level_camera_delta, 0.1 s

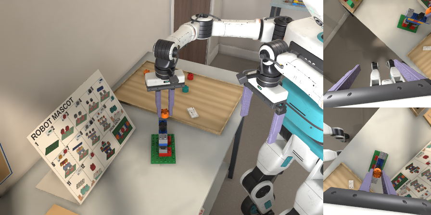R 9 811 981, 0 100 0, -98 0 -19, 30. L 297 724 811, 0 100 0, -42 0 91, 128. Base. Camera 1001, 0 63 78, 100 0 0

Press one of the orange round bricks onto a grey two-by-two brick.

R495503457500512501470 L500500500500500500500 B500500500
